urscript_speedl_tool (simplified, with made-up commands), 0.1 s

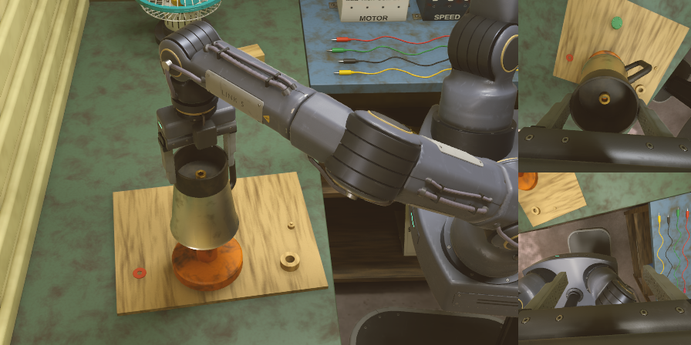R 229 653 1176, 0 100 0, 10 0 99, 110. L -92 848 876, 0 100 0, 91 -1 40, 88. Base. Camera 1108, 0 70 71, 100 0 0

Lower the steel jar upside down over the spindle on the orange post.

right: speedl(in_tool([0.000, 0.000, 0.000, 0.00, 0.00, 0.00]), a=5)
right: rq_move(0)
left: speedl(in_tool([-0.007, -0.004, 0.068, 0.00, 0.00, 0.00]), a=5)
left: rq_move(65)
set_base([0.000, 0.000, 0.00])
